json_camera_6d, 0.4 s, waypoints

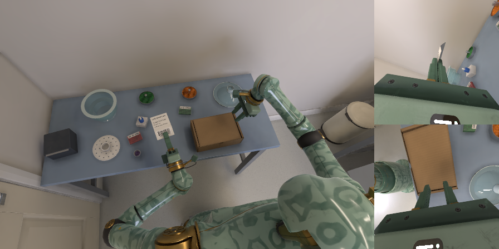R 227 -42 907, -34 50 80, -23 -87 44, 32. L -91 45 836, -33 -92 19, -9 23 97, 0. Base. Camera 945, 1 -45 -89
{"right": {"position": [0.227, -0.042, 0.907], "rotation": [-0.911, 0.033, -0.410, -0.231, -0.867, 0.442], "gripper": 0.032}, "left": {"position": [-0.091, 0.045, 0.836], "rotation": [0.938, -0.304, 0.164, -0.094, 0.232, 0.968], "gripper": 0.000}, "base": [0.000, 0.000, 0.000]}

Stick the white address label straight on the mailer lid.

{"right": {"position": [0.227, -0.042, 0.906], "rotation": [-0.911, 0.033, -0.412, -0.232, -0.867, 0.442], "gripper": 0.032}, "left": {"position": [0.058, 0.023, 0.857], "rotation": [0.944, -0.280, 0.174, 0.006, 0.542, 0.841], "gripper": 0.000}, "base": [0.000, 0.000, 0.000]}
